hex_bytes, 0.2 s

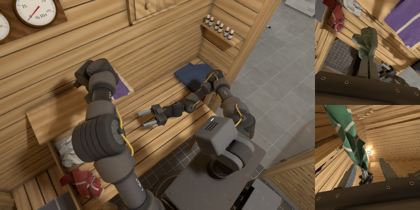R -61 836 435, -89 -17 -42, 43 0 -90, 61. L -216 683 419, 6 100 -3, 50 0 87, 2. Base. Camera 1189, 2 85 53, 100 -2 0

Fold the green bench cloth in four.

80080080080080080072E800800800800800800FEA800800800
